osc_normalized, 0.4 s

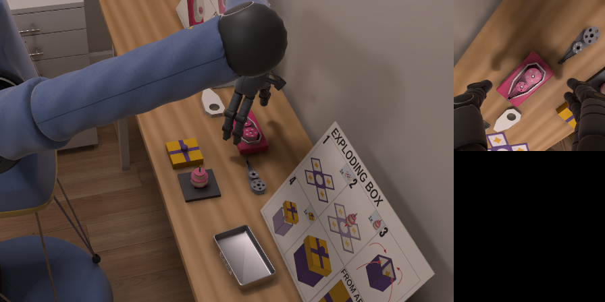R 671 3 82, 1 0 -100, -68 -74 0, 146, tips 0 -85 177, 15 83 179, -15 83 179. Base. Camera 288 -1235 1239, 18 68 -71, 98 -20 6

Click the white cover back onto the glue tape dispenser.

[-0.206, 0.449, 0.002, -0.012, 0.000, -0.590, -0.55, 0.000, 0.045, 0.001, 0.000, -0.081, 0.001, 0.000, -0.074, 0.000, 0.000, 0.000, 0.000]
